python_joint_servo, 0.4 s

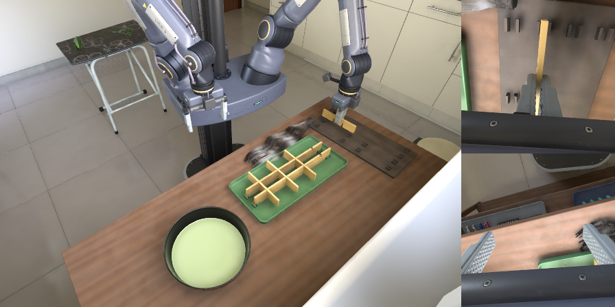R joints -17 4 -8 137 -27 46 29, 279 -200 163, 0 0 -100, 0 100 0, 110. L joints -1 32 -16 115 -23 31 20, 401 279 60, 0 1 -100, -21 98 1, 5. Torso joints 512. Base. Camera 946 -443 748, -62 30 -72, 47 88 -4
right.servo_j([-0.300, 0.066, -0.136, 2.386, -0.473, 0.809, 0.514])
right.gripper.move(0.110)
left.servo_j([-0.015, 0.563, -0.272, 2.015, -0.405, 0.538, 0.350])
left.gripper.move(0.005)
torso.move(0.512)
base.move(0.000, 0.000, 0.000)

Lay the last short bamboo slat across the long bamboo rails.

right.servo_j([-0.300, 0.067, -0.136, 2.385, -0.473, 0.809, 0.514])
left.servo_j([-0.158, 0.578, -0.212, 1.933, -0.395, 0.670, 0.491])
left.gripper.move(0.000)
